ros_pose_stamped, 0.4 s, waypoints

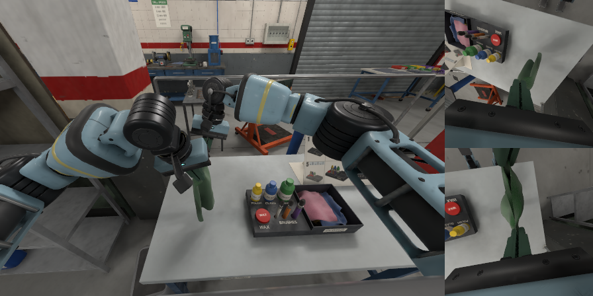R 495 37 1127, -12 26 -96, 0 97 26, 3. L 373 44 1146, 26 -26 -93, -2 96 -27, 2. Base. Camera 97 -5 1455, 79 -4 -62, -5 -100 0
right_pose: {position: {x: 0.4948, y: 0.0366, z: 1.1266}, orientation: {x: 0.008, y: -0.990, z: -0.131, w: 0.061}}
right_gripper: {position: 0.0026}
left_pose: {position: {x: 0.3726, y: 0.0436, z: 1.1457}, orientation: {x: -0.026, y: 0.982, z: -0.134, w: 0.128}}
left_gripper: {position: 0.0021}
base: {forward: 0.0000, left: 0.0000, turn_left: 0.000}

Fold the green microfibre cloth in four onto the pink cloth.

right_pose: {position: {x: 0.4957, y: 0.0208, z: 1.1726}, orientation: {x: 0.013, y: -0.979, z: -0.192, w: 0.061}}
right_gripper: {position: 0.0033}
left_pose: {position: {x: 0.3723, y: 0.0304, z: 1.1944}, orientation: {x: -0.033, y: 0.972, z: -0.196, w: 0.127}}
left_gripper: {position: 0.0030}
base: {forward: 0.0000, left: 0.0002, turn_left: 0.000}
